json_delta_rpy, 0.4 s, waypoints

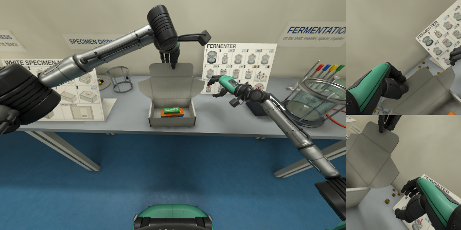R 654 -210 938, 54 34 -77, 66 40 64, 47, tips 15 16 124, 21 78 125, 4 78 125, -12 79 122, -27 80 109. L 623 -4 1084, 32 0 -95, -94 11 -32, 0, tips 15 -39 124, 21 -52 126, 4 -51 125, -13 -49 123, -28 -49 109. Base. Head 0 40. Camera 139 0 1295, 68 0 -73, 0 -100 0

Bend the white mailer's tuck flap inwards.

{"right": {"position": {"x": -0.2, "y": 0.1, "z": 0.3}, "thumb": {"thumb_x": 0.3, "thumb_y": -0.3, "thumb_z": 0.0}, "index": {"index_x": 0.0, "index_y": 0.7, "index_z": 0.3}, "middle": {"middle_x": 0.0, "middle_y": -0.6, "middle_z": 0.0}, "ring": {"ring_x": -0.1, "ring_y": 0.0, "ring_z": 0.0}, "little": {"little_x": -0.1, "little_y": 0.2, "little_z": 0.0}}, "left": {"position": {"x": -15.7, "y": 0.5, "z": -4.8}, "rotation": {"roll": 0.5, "pitch": -16.7, "yaw": 0.4}, "grip": 0.01, "thumb": {"thumb_x": 1.8, "thumb_y": -22.6, "thumb_z": -9.7}, "index": {"index_x": -1.0, "index_y": 12.8, "index_z": -5.5}, "middle": {"middle_x": 1.1, "middle_y": 5.7, "middle_z": -2.8}, "ring": {"ring_x": 1.1, "ring_y": 5.1, "ring_z": -3.2}, "little": {"little_x": 0.4, "little_y": 0.7, "little_z": -0.3}}}
